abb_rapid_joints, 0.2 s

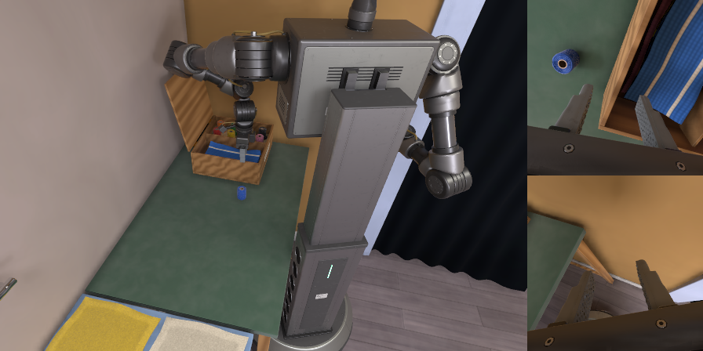R joints -33 14 -3 133 -13 -54 16, 341 -248 188, 68 13 -72, 20 -98 2, 50. L joints 71 37 -121 127 -63 -37 -109, 300 254 155, 0 0 -100, 97 -24 0, 52. Torso joints 941. Base. Camera -757 387 969, 74 -16 -65, -16 -99 6
T_ROB_R: MoveAbsJ [-32.6,14.0,-2.9,133.4,-13.2,-54.1,16.1], vmax, fine, tool0;
T_ROB_R: g_MoveTo 49.7;
T_ROB_L: MoveAbsJ [71.1,37.1,-120.8,126.9,-62.8,-36.8,-108.8], vmax, fine, tool0;
T_ROB_L: g_MoveTo 52.2;
Set_torso [941.3];
Set_base [0.0,0.0,0.0];

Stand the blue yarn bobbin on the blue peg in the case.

T_ROB_L: MoveAbsJ [67.6,38.1,-122.7,130.8,-63.0,-43.2,-105.3], vmax, fine, tool0;
